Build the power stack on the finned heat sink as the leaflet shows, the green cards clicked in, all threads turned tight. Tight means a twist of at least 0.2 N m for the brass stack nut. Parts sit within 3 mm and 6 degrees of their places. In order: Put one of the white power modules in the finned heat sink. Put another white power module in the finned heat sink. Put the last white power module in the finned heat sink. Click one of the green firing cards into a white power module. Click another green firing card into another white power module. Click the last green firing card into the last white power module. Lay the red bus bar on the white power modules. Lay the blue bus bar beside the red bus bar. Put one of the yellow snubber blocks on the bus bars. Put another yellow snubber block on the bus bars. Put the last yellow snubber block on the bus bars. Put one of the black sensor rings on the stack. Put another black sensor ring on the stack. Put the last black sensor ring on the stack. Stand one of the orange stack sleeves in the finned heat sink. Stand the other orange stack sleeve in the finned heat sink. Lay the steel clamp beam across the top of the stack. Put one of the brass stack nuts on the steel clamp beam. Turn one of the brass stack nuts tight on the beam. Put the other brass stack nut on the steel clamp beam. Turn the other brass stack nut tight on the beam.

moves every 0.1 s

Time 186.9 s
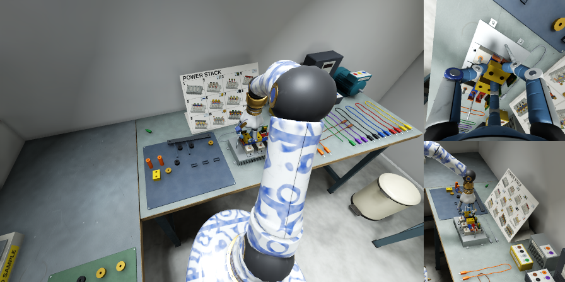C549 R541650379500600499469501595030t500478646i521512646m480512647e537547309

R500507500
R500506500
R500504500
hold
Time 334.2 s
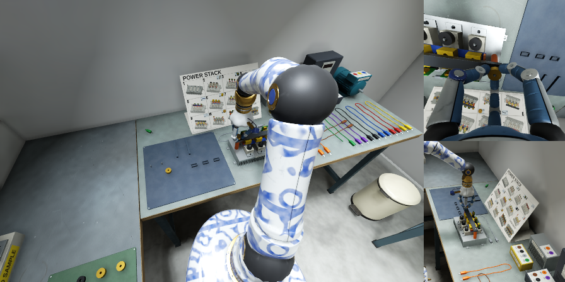C549 R530646377501600499401501515019t500483646i516508646m485509646e535545306

R500501500500559500500t500509497i486495494m513490493
R500501500500560500500
R500501500500560500500
R500501500500559500500
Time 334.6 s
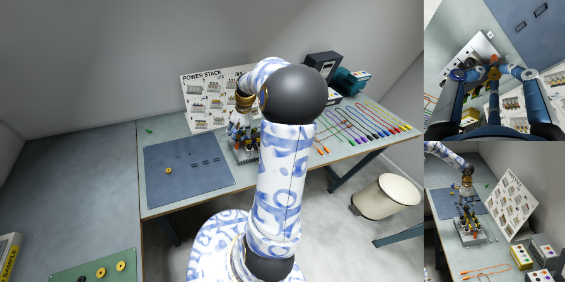C549 R530646377500600499446501584019t500483646i516509646m484509646e531544305

R500501500500559500500
R500501500500560500500
R501501500500560500500
R501502500500559500500
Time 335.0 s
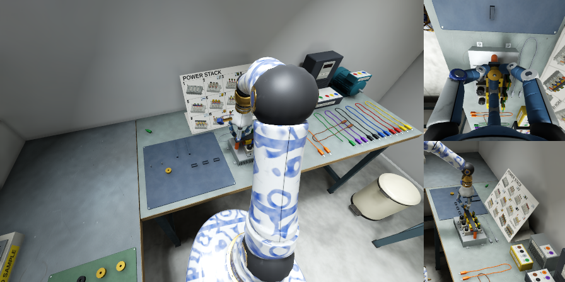C549 R530646377500600499526500596019t500483646i516509646m484509646e528545305

R501502500500559500500
R501501500500560500500
R501501500499560500500
R500502500499560500500e486503501
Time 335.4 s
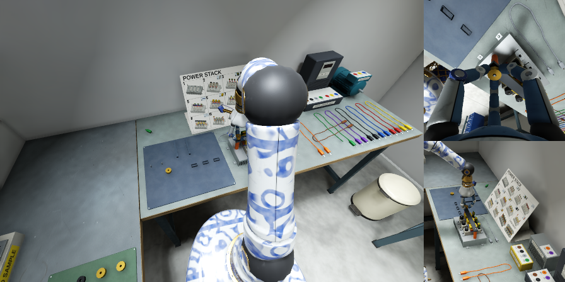C549 R530646377500600499590500545019t500483647i516508646m484508646e524545305

R500502500500559499500t500510495
R500501499500559499500
R501502499500560500500
R501502499500560500500
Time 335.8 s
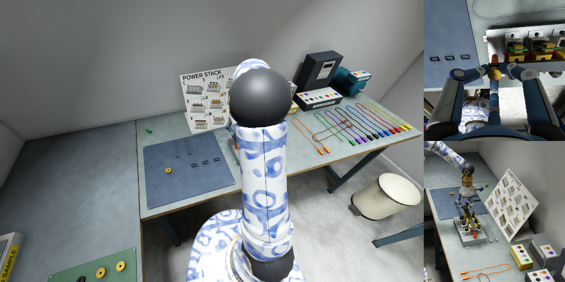C549 R530646377500600500593500463019t500483646i516508646m484508646e519546305

R500501499499559500500
R500502499499559500500
R500502499499560499500
R500502499500556499500
